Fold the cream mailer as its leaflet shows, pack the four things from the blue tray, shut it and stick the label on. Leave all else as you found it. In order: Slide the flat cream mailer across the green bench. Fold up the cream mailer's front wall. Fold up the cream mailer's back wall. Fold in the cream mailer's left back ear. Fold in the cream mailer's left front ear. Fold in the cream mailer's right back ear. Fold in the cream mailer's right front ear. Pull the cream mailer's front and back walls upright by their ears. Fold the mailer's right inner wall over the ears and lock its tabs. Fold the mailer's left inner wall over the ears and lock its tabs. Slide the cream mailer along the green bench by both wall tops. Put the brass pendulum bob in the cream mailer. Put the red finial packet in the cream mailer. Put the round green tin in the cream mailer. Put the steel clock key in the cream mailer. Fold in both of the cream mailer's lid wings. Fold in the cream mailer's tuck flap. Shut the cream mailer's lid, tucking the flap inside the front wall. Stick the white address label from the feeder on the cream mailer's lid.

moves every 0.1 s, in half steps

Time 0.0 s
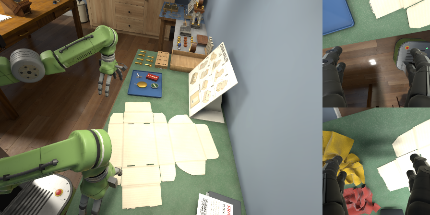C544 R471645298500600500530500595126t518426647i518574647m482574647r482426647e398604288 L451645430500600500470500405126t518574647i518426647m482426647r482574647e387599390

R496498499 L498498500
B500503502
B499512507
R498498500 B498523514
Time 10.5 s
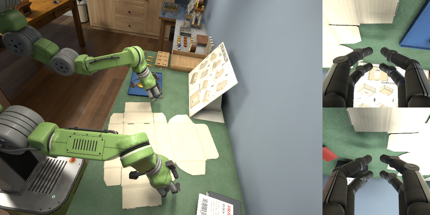C544 R525649311550586506488500599014t518485646i518515647m482514646r482485646e417597318 L512648421550586506488500599013t518515647i518486646m482485646r482514646e405612423

R495554493498500500500 L495554493500500502500
R493562491 L493562491
R495552493 L495554493
R495540495 L494544497
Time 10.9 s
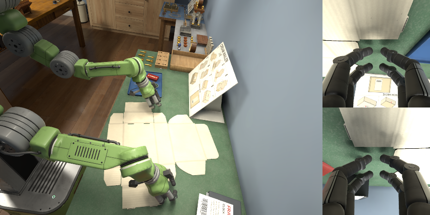C544 R525661309550587506488500599014t518485646i518515647m482514646r482485646e417598317 L511661419549587506488500599013t518515647i518486646m482485646r482514646e404615423

R494528499 L494530499
R490512498 L490514498
R484508499 L486510498
R480508499 L486508498
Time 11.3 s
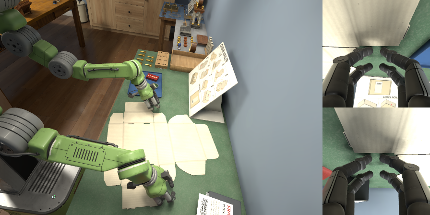C544 R523663309550586506488501599013t518485646i518514646m482514646r482485646e416599317 L510663419550586506488500599012t518515646i518486646m482485646r482514646e402616423

R476508500500502502500 L484508499500502502500i500499501
R464508498500504502500 L480508501500504502500
R452508498500506502500i500502501 L473508502500506502500t501501500
R438508498500506502500 L467508501500506500500i500498501
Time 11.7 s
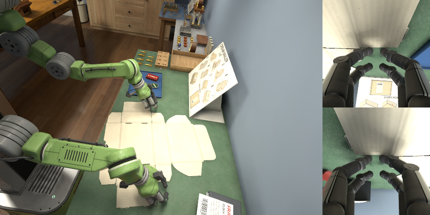C544 R516663308550586504491501600013t518485646i518514646m482514646r482485646e410607318 L506663419550587504491500600012t518515646i518486646m482485646r482514646e399618423

R431508499500508502500 L465508500502508500500
R429508498500508502500t500500501i500503502 L464508500502510502500
R431508499500508500500 L465508502500510502500
R431508499502508502500 L465508502500508502500
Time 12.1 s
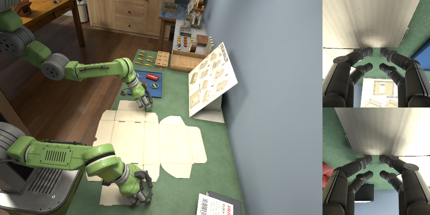C544 R502663308551586501497500600013t518485647i518514647m482514646r482485646e396619320 L500663419550586501498500600013t518515646i518486646m482485646r482514646e393621424

R429510500502510502500t501500500i500504501 L464508500500508502500t501501501
R429510500500510502500 L464508498500508502500i500497501
R429510500500508502500 L464508498502510502500
R429510500500508502500 L464508498502510502500
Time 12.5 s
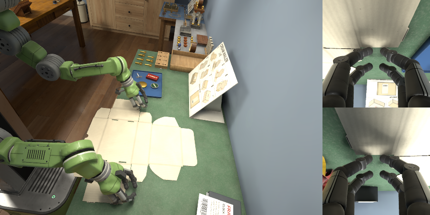C544 R488663307551586498504500600013t518486647i518515646m482514646r482485646e383625322 L493663418550587498504500600013t519515647i518486646m482485646r482514646e386623425

R429510500499508504500 L464508498500508502500i500497502
R435510501499508504500 L466508498500508502500
R443508501500508502500t500498500 L468508499500508502500
R459508501 L476510498
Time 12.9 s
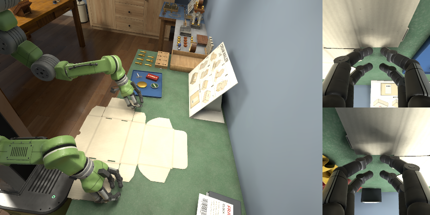C544 R476663307551586494510501599014t519485646i518515646m482514646r482485646e372629324 L487663418550587495510500600013t519515647i518486647m482485646r482514646e380624425

R474510500502502502500 L484510499500502502500
R480508501 L486510500t500501500i500496501
R482508501i500503502 L486508502e486510500
R490500498 L491500505e496506501
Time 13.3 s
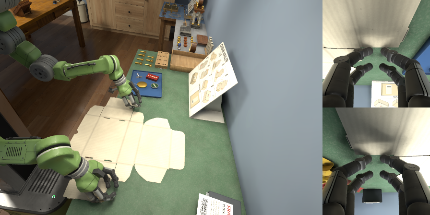C544 R473663307550586495510500599014t518485646i518515646m482514646r482485646e368630325 L485663418550587495510500599013t519515647i518486647m482485646r482514646e378625426

R499488496t501500501 L501488504e506500501
R500464498 L502464500e512494500
R495440503t500501500i500500499 L494440497t500499500i500500499
R483432505i500498498 L482430499i500502499
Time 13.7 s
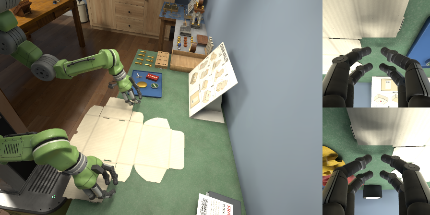C544 R472655307550587495510500599016t519485647i518517647m482514646r482485646e370629324 L484654418549587495510500599016t519515647i518483647m482485646r482514646e380624426

R475434504 L475434502
R481458503 L482460501i500502500
L494486501
hold
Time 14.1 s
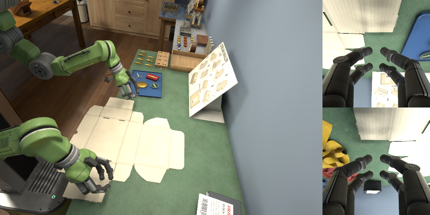C544 R469647308550587495510500599014t519485647i518515646m482514646r482485646e370627324 L481647418549587495510500599014t519515647i518485647m482485646r482514646e379622426

hold
hold
hold
R496496499 L494498499
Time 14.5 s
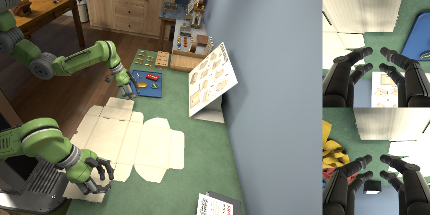C544 R470648308550587495510500599014t519485647i518515646m482514646r482485646e370627324 L482647418549587495510500599013t519515647i518485647m482485646r482514646e379622426

R496496499
hold
hold
R498506538506498511500 L456502470498502510500
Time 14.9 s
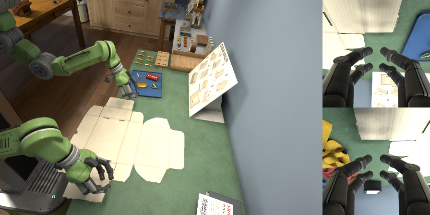C544 R469648308549587495510500599014t519485647i518515646m482514646r482485646e370627324 L480648417548587495510500599013t519515647i518485647m482485646r482515646e379622425

R495514578514496525500 L415506439499502520500
R494516594519496530500 L399508428498502524500
R495516592519496530500 L399510428496502526500
R495516592519496530500 L401512428496502526500
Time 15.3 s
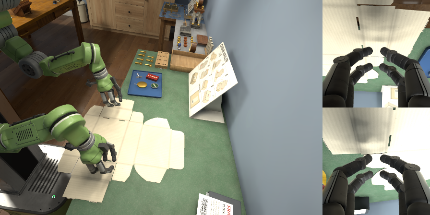C544 R468651326532595507509490599014t519485647i518515646m482514646r482485646e378623327 L461649404535593493511503599013t519515647i518485647m482485646r482515646e370621424

R496516595519496530500 L400512430496502522500
R496516595519496530500 L393518439496502510500
R495516592522496528500 L387524449494500497500
R495516592522496528500 L381530458495500483500
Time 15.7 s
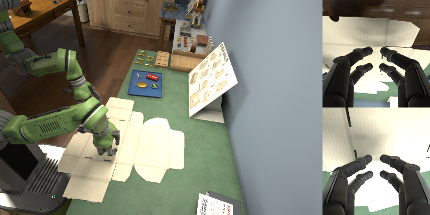C544 R467656349508597523510476597014t519485647i518515646m482514646r482485646e387617330 L436654390530595490512507599013t519515647i518485647m482485646r482515646e355620428

R494520586520496528500 L379534461494500475500
R496528562513496518500 L386540467493500470500
R498536534509498510500 L402546467493500468500
R500540512 L436556469495500471500
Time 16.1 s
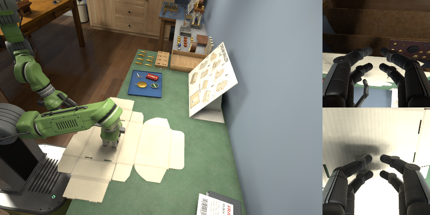C544 R466662361495595531512470595014t519485647i518515646m482514646r482485646e393614333 L414663382551585488513507599013t519515647i518485647m482485646r482515646e339620451

R500538502502500500500 L470564473496500475500
R498522498 L495562479499500480500
Rr500496503 L508554487503500482500
Rt499496501r500494503 L517548493505498483500
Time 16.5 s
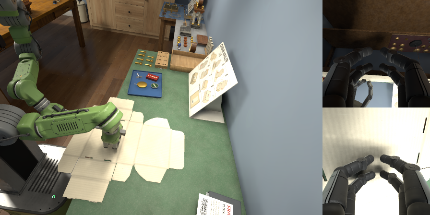C544 R466665361495595531511469595010t519489645i518515646m482514646r482490644e393614333 L414676379564576489513504599013t519515647i518485647m482485646r482515646e345622457

Rt499495502r500492504 L521542497505496483500
Rt499494502r500491504 L527522498504498487500
Rt500493503r500490505 L529500497503498492500
R496514501t500493503r500489505 L516474499
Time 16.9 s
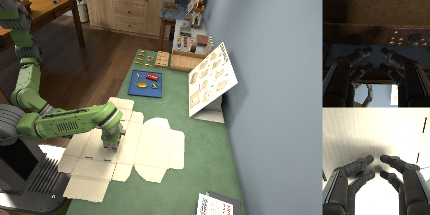C544 R466665361496595531512469595011t518488645i518515646m482514646r482490644e393615333 L420679378570571493511500599013t519515647i518485647m482485646r482515646e347625454

Rt500492503r500488505 L502454500500500498500
Rt499492503r500487505e498502500 L502444500e499506504
Rr500487506 L511442498
Rt500491503r500486506 L523444496498500500500
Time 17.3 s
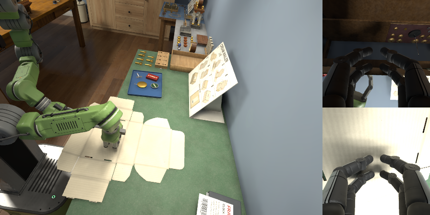C544 R467664361496595531511469595012t518487645i518515646m482514646r482488646e393614333 L421667378570571492511501599013t519515647i518485647m482485646r482515646e346626454

Rt500491504r500486505 L533448495496502499500
Rr500485505 L539456494494504501500
Rt500490504 L541466495491506505500
Rr500484505 L545472495489506514500
